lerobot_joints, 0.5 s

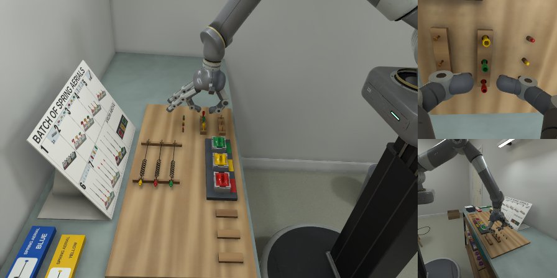R joints 28 55 -6 93 6 33 -49, 568 -314 81, 7 0 -100, 100 -6 7, 27, tips 0 -29 158, 30 124 157, 0 21 160, -30 125 157. Torso joints 916. Base. Camera 686 673 708, -12 -79 -60, -99 9 8
{"j1.pos": 28.3, "j2.pos": 55.3, "j3.pos": -5.8, "j4.pos": 93.2, "j5.pos": 5.7, "j6.pos": 33.4, "j7.pos": -48.8, "grip.pos": 18, "thumb_x.pos": 0.0, "thumb_y.pos": -28.8, "thumb_z.pos": 157.5, "index_x.pos": 30.3, "index_y.pos": 124.3, "index_z.pos": 156.6, "middle_x.pos": 0.0, "middle_y.pos": 21.5, "middle_z.pos": 160.1, "ring_x.pos": -30.3, "ring_y.pos": 124.9, "ring_z.pos": 156.8, "t1.pos": 916.4, "forward.pos": 0.0, "left.pos": 0.0, "turn_left.pos": 0.0}

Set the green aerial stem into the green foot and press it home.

{"j1.pos": 28.8, "j2.pos": 58.8, "j3.pos": -5.2, "j4.pos": 91.7, "j5.pos": 6.5, "j6.pos": 30.9, "j7.pos": -48.4, "grip.pos": 14, "thumb_x.pos": 0.0, "thumb_y.pos": -24.8, "thumb_z.pos": 156.9, "index_x.pos": 30.3, "index_y.pos": 124.2, "index_z.pos": 157.7, "middle_x.pos": 0.0, "middle_y.pos": 21.5, "middle_z.pos": 160.2, "ring_x.pos": -30.3, "ring_y.pos": 124.2, "ring_z.pos": 156.5, "t1.pos": 916.4, "forward.pos": 0.0, "left.pos": 0.0, "turn_left.pos": 0.0}
